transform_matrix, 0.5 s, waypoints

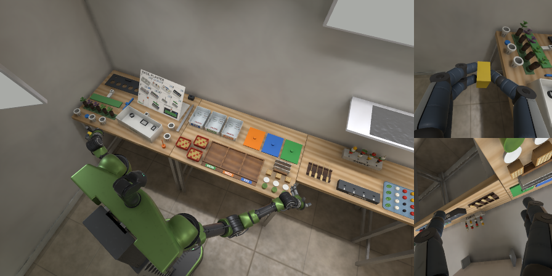R 782 -556 131, 76 3 -64, 15 96 23, 126, tips 0 -75 146, 12 74 147, -12 74 147. L 182 782 239, -9 79 -60, 99 15 5, 14, tips 0 16 145, 12 -16 146, -12 -15 146. Base. Camera -22 -441 1694, 41 34 -85, 64 -77 0
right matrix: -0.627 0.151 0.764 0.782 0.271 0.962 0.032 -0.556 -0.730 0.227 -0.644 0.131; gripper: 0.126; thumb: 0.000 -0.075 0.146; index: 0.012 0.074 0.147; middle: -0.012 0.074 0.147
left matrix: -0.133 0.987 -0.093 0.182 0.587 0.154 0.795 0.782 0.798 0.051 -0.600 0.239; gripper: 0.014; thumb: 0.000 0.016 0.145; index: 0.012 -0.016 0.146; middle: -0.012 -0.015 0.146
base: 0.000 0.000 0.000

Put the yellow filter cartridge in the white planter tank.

right matrix: -0.628 0.151 0.763 0.781 0.271 0.962 0.032 -0.556 -0.729 0.227 -0.645 0.131
left matrix: 0.256 0.883 0.394 0.351 0.546 -0.468 0.695 0.715 0.798 0.037 -0.602 0.223; gripper: 0.000; thumb: 0.000 -0.002 0.138; index: 0.012 0.001 0.139; middle: -0.012 0.000 0.139
